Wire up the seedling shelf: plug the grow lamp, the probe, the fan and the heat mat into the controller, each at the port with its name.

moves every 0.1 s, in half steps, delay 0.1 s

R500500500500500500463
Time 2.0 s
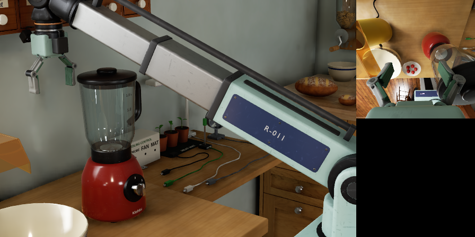C516 R421576587499600500563500578096e443530578

R496486499503500506500
R489462494506500513460
R491430495509498521460
R502400500510496523467
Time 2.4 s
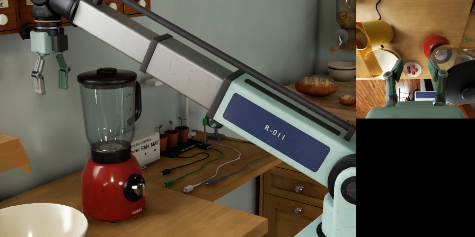C516 R420574587495600502563501578046e443529577

R529390516511490521500
R558392536513478516500
R588416558514470510500
R606448575513464506500
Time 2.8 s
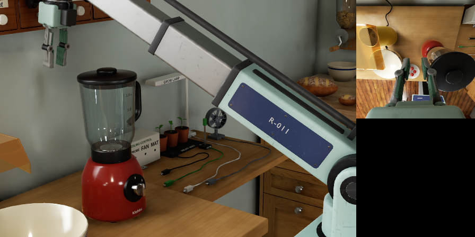C516 R425557590484598507557503582027e451516576

R616476586514462500500
R621494591514462498500
R621502593514462496500
R621504593513462494500
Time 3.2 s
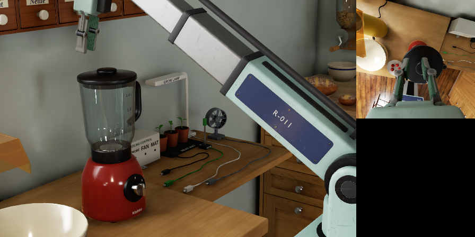C516 R443553603481598511539497592027e469511584

R621508593515462494500
R619510591515462492500
R619518591513462490500
R617524592512462488500
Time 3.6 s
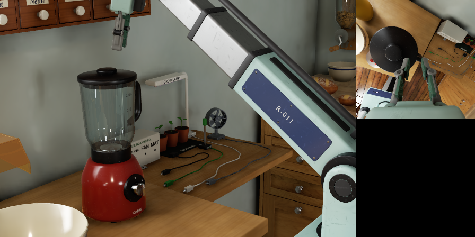C516 R462554617481597514519489598027e486513595

R614538588508462487500
R612552584506462485500
R603570580502462484500
R594588573499462482500
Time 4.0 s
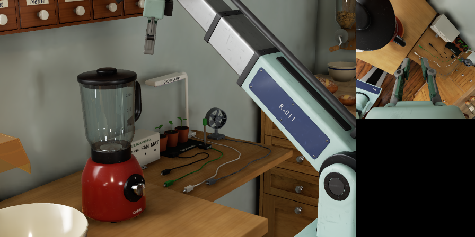C516 R480560631485598515497485599027e500517606

R580606561495462481500
R566620549491460481500
R548632537489460481500
R534640527485460482500
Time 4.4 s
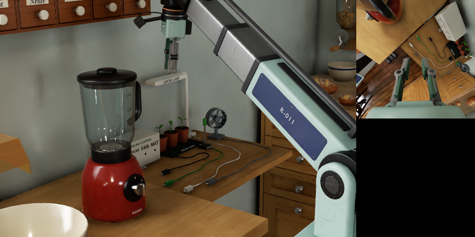C516 R492576641492599509475489596027e509530617

R521646517487460484500
R514648510488460488500
R507648505493460493500
R505648505495460497500
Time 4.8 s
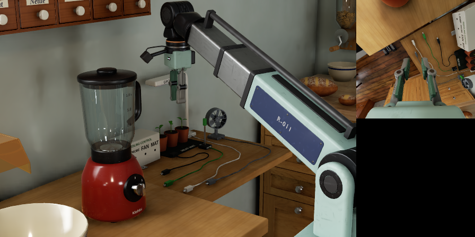C516 R496599644499600501454499589027e509549624

R503648504500460498500
R503648504500460500500
R503646504502464500500
R503640504500470500500
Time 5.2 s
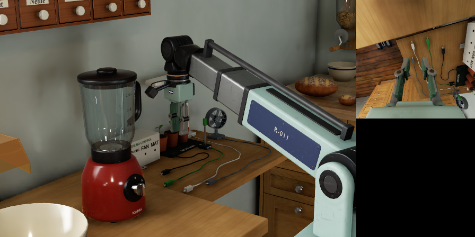C516 R496622645500600500436500577027e509569625

R501622504500478500500
R501600504
R500570502
hold
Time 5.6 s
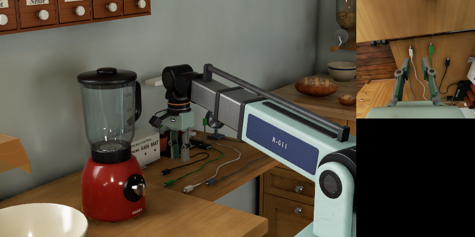C516 R496642645500600499427501569027e510587625

hold
hold
hold
R508516501
R516534500
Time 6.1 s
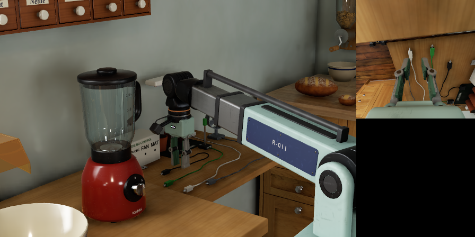C516 R496645645500600500427500568027e510591625

R526556500500498500500
R532570499
R528576500
R522574499
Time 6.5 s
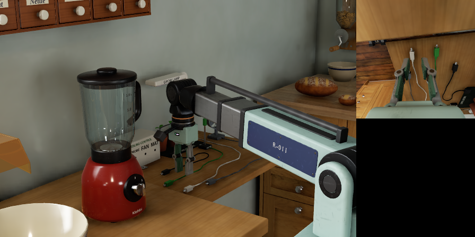C516 R500652645500600500427500568027e513597625

R512562500
R506546499
R502528500
hold
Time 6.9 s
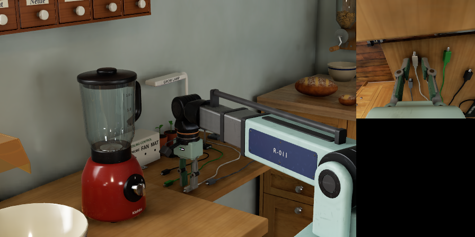C516 R502662645500600499426500568027e515605624

hold
R500502500
R500500500502500500473
hold
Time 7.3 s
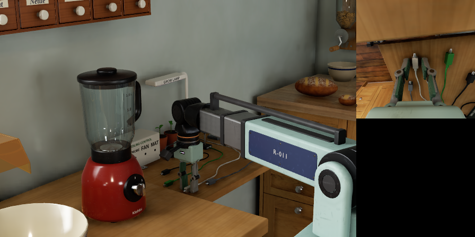C516 R502664645500600500426500568027e516607624

hold
hold
hold
hold
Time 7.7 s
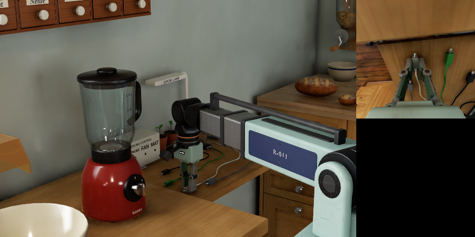C516 R502664645500600500426500568012e515607624

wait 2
R496482503500504500500
R493462507500512500500
R487442510500526500500
R484436513498538500500
R478434515498546500500
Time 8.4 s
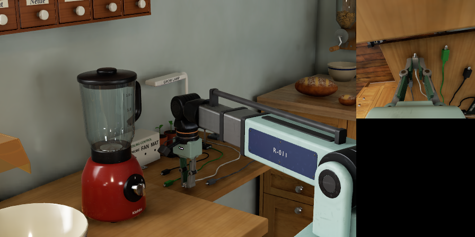C516 R501660646500600501430500572012e515603624

R472438518500550500500
R465444523500552500500
R458454529500552500500
R450466534500552500500
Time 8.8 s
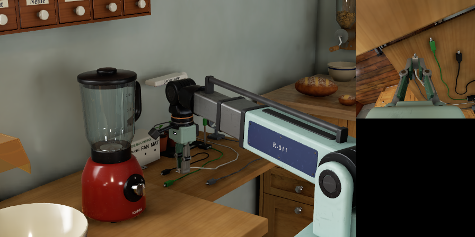C516 R498650649500600500451500587012e511595628

R447476538500552500500
R443486541500552500500
R442492543500552502500
R441496541500552502500
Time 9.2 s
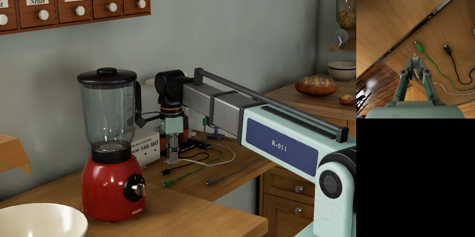C516 R490645654500600500477500597012e503591634

R439500541500552502500
R439500541500552500500
R439502541500552500500
R442506543500552500500
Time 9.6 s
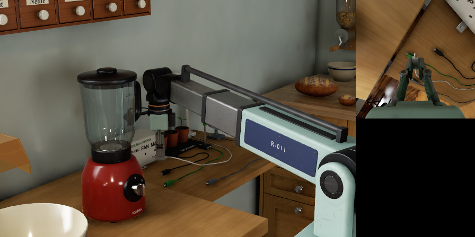C516 R480645661500600500506500600012e495590640

R443510541500552500500
R445518541500552500500
R445524539500552500500
R449534536500552500500
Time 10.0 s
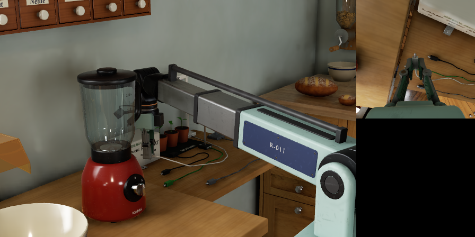C516 R471646667500600500533500594012e486591647

R455540535500550502500
R462544530500540502500
R471544525500528502500
R480532515500516500500
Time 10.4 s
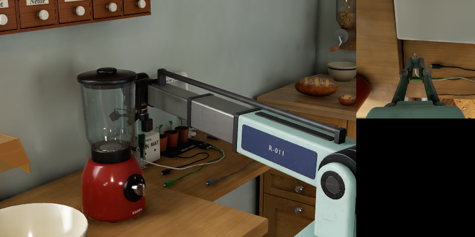C516 R464652673500600500557500582012e479596653

hold
hold
hold
hold
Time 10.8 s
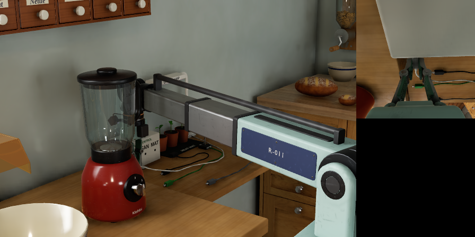C516 R461656675500600500563500578012e477599655

R497500505
R491500507
R487500510
R486500512
R488500512
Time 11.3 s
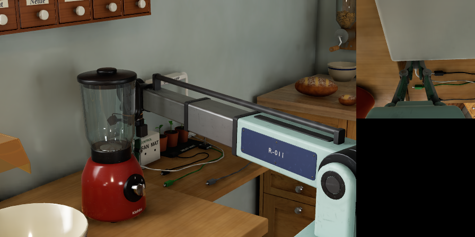C516 R460656676500600500563500578012e476599656

R488500512
R485500510
R483500511502502500500
R484500513
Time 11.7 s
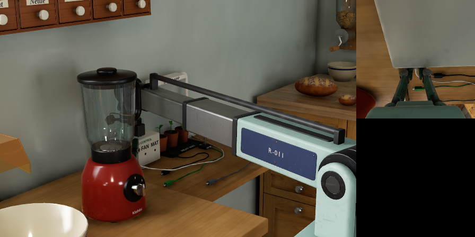C516 R458656677500600500563500578012e474599658

R482498515
R482498517
R482498517
hold
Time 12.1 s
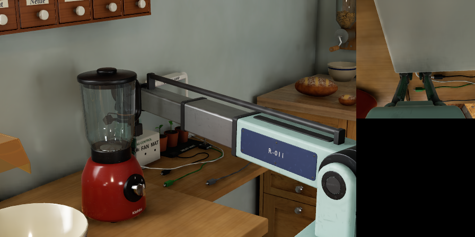C516 R457656678501600499564500577012e471600659

hold
R489500510
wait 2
R495500507
R498500502
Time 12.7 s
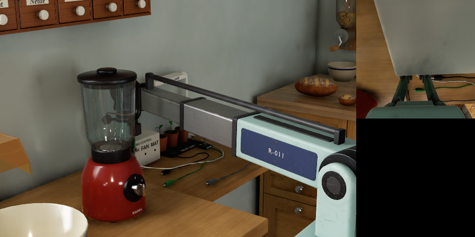C516 R456656679501600499563500577012e471600660

R502500500
R504500497
hold
hold
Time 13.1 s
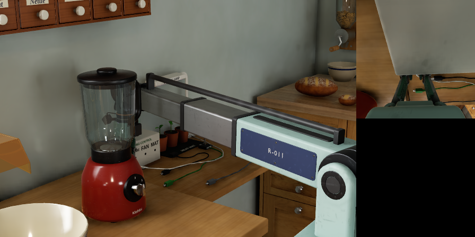C516 R456656679500600501564500577012e471600659

hold
R504500497498500500515
hold
hold
R504500497500500498500
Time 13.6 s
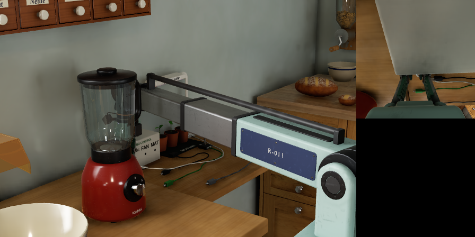C516 R456656679500600501563500577012e472600659

hold
hold
hold
hold
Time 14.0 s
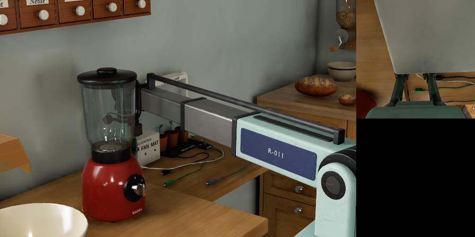C516 R457656679500600500563500577027e472600659

R505480495500498500500
R511462490500494500500
R518454485500482500500
R522458483500468500500
R525472480500456500500
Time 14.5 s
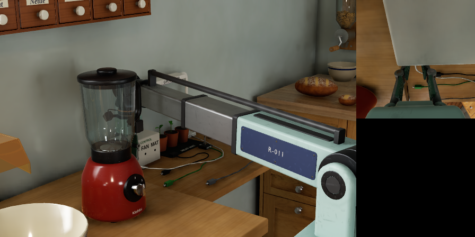C516 R458652678500600500561500579027e473596658

R531484477500450500500
R533492475500450500500
R535498475500450500500
R535500475500450500500
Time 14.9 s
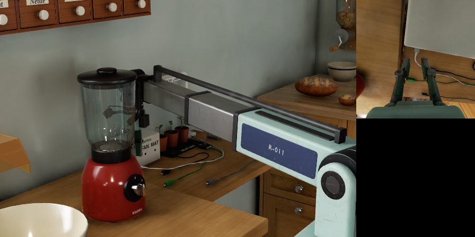C516 R462648674500600500540500592027e477593654

R537502474500448500500
R536502472500448500500
R534502473500448500500
R534502473500450500500
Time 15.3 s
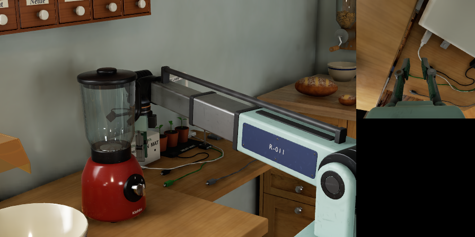C516 R468648670500600500513500599027e483593650

R534502473500450500500
R534502473500450498500
R534504473500450498500
R535504475500450498500
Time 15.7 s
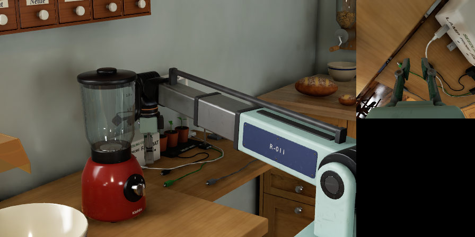C516 R473649666500600500486499599027e488593645

R535506475500450500500
R535508475500448500500
R534510473500448500500
R535510475500448500500
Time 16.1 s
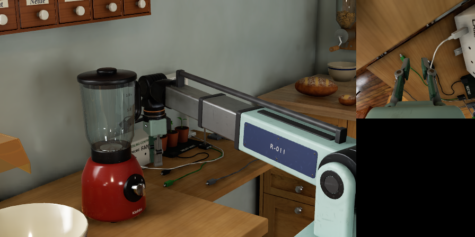C516 R479649662500600500459500591027e493594641

R535512475500450500500
R535514475500450500500
R531516475500452500500
R522512483500466500500
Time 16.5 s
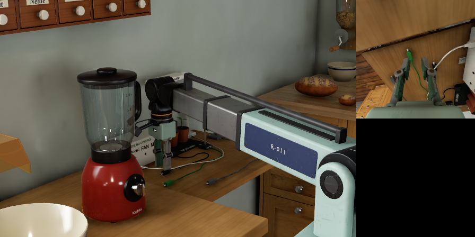C516 R484651658500600501436499577027e498596637

R513506490
hold
hold
hold
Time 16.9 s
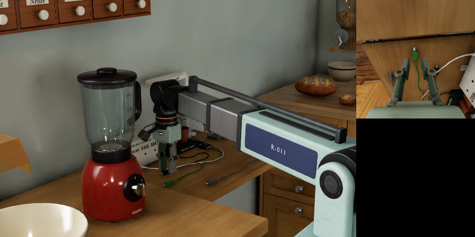C516 R487653656500600501425499566027e501597635

hold
R502516502500498498500
R505532503500496498500
R505548505
R505554505500496500500
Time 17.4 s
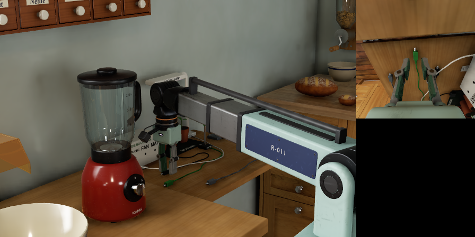C516 R487654656500600500424500565027e501599635

R503550504
R502540502
R500524502
R500514500
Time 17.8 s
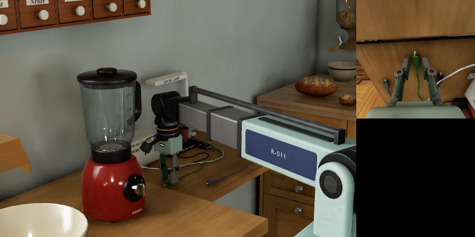C516 R488662656500600500423500564027e502605635

hold
hold
hold
R500500500500500500473
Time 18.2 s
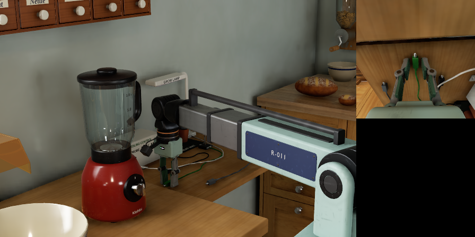C516 R488664656500600500423500564027e502607635

hold
hold
hold
hold
hold
